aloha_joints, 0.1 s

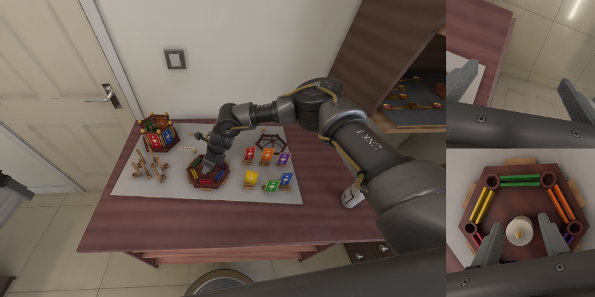R joints 86 9 -112 83 -49 -6 -76, 568 -9 49, 16 28 -95, 87 -50 0, 48. L joints -23 123 13 120 -63 20 135, 391 493 263, 0 0 -100, 0 100 0, 110. Torso joints 826. Base. Camera 128 -11 657, 65 -10 -75, -15 -99 0
[-0.394, 2.148, 0.220, 2.088, -1.099, 0.343, 2.351, 1.00, 1.501, 0.155, -1.956, 1.454, -0.853, -0.107, -1.330, 0.44, 0.826, 0.000, 0.000, 0.000]

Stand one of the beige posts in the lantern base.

[-0.394, 2.148, 0.220, 2.088, -1.098, 0.342, 2.351, 1.00, 1.509, 0.157, -1.951, 1.465, -0.860, -0.106, -1.321, 0.44, 0.826, 0.000, 0.000, 0.000]
